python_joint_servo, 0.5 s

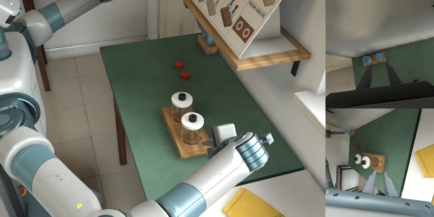R joints 103 68 -93 90 -44 81 -158, 581 -344 944, 0 71 -71, 1 -71 -71, 26. L joints 99 38 -85 62 86 -84 20, 826 354 921, 33 -4 -94, -8 -100 1, 42. Torso joints 520. Base. Camera 251 -992 1720, 21 72 -66, 96 -27 1
right.servo_j([1.797, 1.185, -1.628, 1.578, -0.765, 1.406, -2.759])
right.gripper.move(0.026)
left.servo_j([1.730, 0.655, -1.489, 1.085, 1.492, -1.465, 0.354])
left.gripper.move(0.042)
torso.move(0.520)
base.move(0.000, 0.000, 0.000)

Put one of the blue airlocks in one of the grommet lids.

left.servo_j([1.713, 0.579, -1.482, 0.936, 1.479, -1.440, 0.280])
